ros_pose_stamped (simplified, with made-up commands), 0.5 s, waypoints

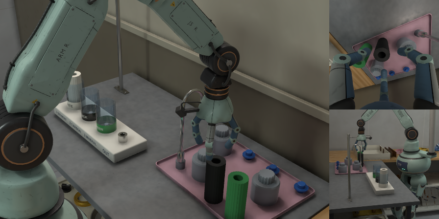R 370 -272 994, -1 0 -100, 97 23 -1, 69, tips 0 -43 146, 37 21 146, -37 21 147. Base. Camera -549 -625 1647, 77 41 -49, 48 -88 0
pose: {position: {x: 0.3704, y: -0.2721, z: 0.9940}, orientation: {x: -0.620, y: -0.785, z: 0.002, w: 0.004}}
gripper: {position: 0.0695}
thumb: {thumb_x: 0.0000, thumb_y: -0.0428, thumb_z: 0.1463}
index: {index_x: 0.0371, index_y: 0.0215, index_z: 0.1464}
middle: {middle_x: -0.0370, middle_y: 0.0212, middle_z: 0.1468}
base: {forward: 0.0000, left: 0.0000, turn_left: 0.000}

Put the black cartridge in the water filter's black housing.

pose: {position: {x: 0.3702, y: -0.2803, z: 0.9820}, orientation: {x: -0.620, y: -0.785, z: 0.005, w: 0.001}}
gripper: {position: 0.0700}
thumb: {thumb_x: 0.0000, thumb_y: -0.0430, thumb_z: 0.1464}
index: {index_x: 0.0374, index_y: 0.0217, index_z: 0.1465}
middle: {middle_x: -0.0373, middle_y: 0.0212, middle_z: 0.1469}
base: {forward: 0.0001, left: -0.0001, turn_left: 0.000}
